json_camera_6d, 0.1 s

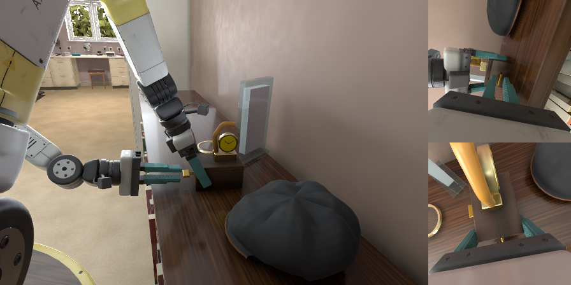R -31 85 690, 39 81 43, 17 39 -90, 90. L -104 86 672, 95 5 31, -17 92 36, 19. Camera 384, 3 -92 -39
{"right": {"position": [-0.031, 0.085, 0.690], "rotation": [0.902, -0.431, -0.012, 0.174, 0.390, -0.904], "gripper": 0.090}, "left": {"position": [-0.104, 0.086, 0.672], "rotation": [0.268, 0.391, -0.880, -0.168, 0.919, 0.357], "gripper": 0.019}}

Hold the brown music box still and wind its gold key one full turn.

{"right": {"position": [-0.031, 0.084, 0.690], "rotation": [0.902, -0.431, -0.010, 0.176, 0.388, -0.904], "gripper": 0.080}, "left": {"position": [-0.092, 0.087, 0.677], "rotation": [0.269, 0.391, -0.880, -0.168, 0.919, 0.357], "gripper": 0.019}}
